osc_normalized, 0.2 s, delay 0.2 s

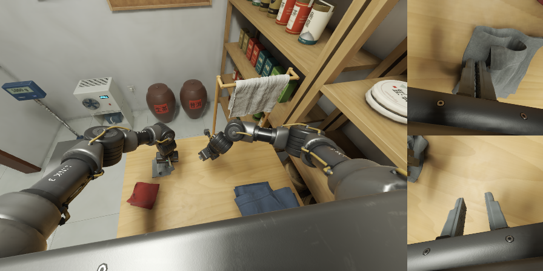R 495 -68 915, 25 32 -91, 53 -83 -14, 30. L 513 137 821, 0 14 -99, -1 99 14, 4. Base. Head -9 54. Camera 122 -11 1624, 58 -9 -81, -15 -99 0

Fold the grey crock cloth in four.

[0.000, 0.000, 0.000, 0.000, 0.000, 0.000, 0.46, 0.000, 0.003, -0.008, 0.000, 0.000, 0.000, 0.87, 0.000, 0.000, 0.000, 0.000, 0.000]
